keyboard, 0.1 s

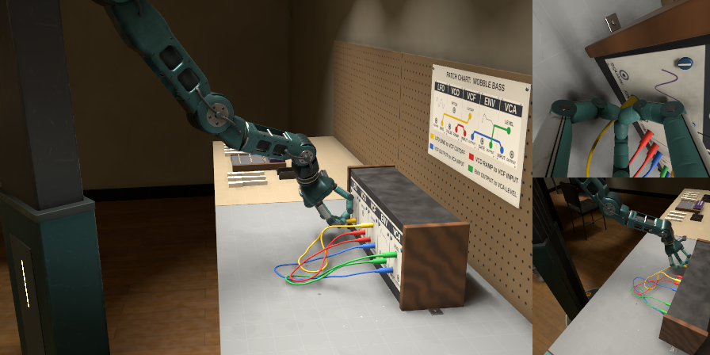R 199 527 1430, 66 75 -9, 44 -48 -76, 1, tips 0 -10 136, 4 2 132, -10 6 136. Base. Camera 576, -1 27 96, 100 2 0

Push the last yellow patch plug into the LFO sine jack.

> a2 f1 z7 thumb 0 -1 1 index 1 1 1 middle -1 1 1
